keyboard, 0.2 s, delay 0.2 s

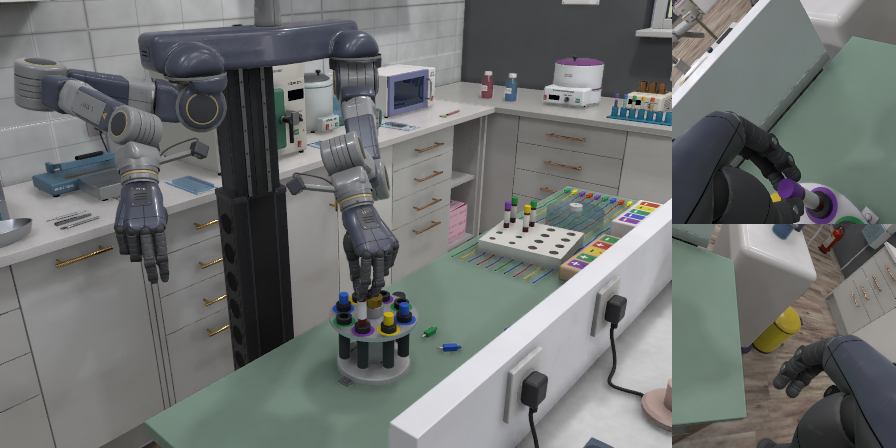R -302 431 894, 0 100 0, 23 0 -97, 45, tips 15 17 124, 24 77 125, 7 77 126, -10 40 66, -21 39 60. L 33 487 906, -5 100 -2, -44 0 90, 10, tips 14 -33 125, 23 -58 125, 6 -58 125, -10 -43 56, -22 -42 51. Base. Camera 677, -1 38 93, 100 2 0

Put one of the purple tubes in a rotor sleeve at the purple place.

L> f17 x10 thumb 1 1 0 middle 0 -1 1
